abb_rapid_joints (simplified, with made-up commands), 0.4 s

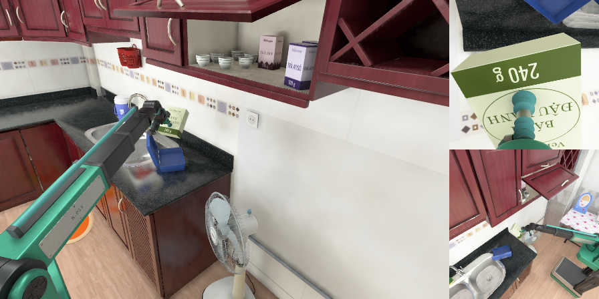R joints -36 100 158 133 -7 -54 11, 786 515 1197, 63 34 -70, -46 89 3, 0. Torso joints 701. Camera 159 -557 1705, 61 64 -47, 73 -68 3
MoveAbsJ [-36.1,99.7,158.4,133.1,-6.6,-54.3,11.1], v10, fine, tool0;
g_MoveTo 0.0;
Set_torso [701.2];

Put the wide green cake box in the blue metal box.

MoveAbsJ [-36.7,94.7,193.8,169.1,1.5,-55.7,-0.9], v400, fine, tool0;
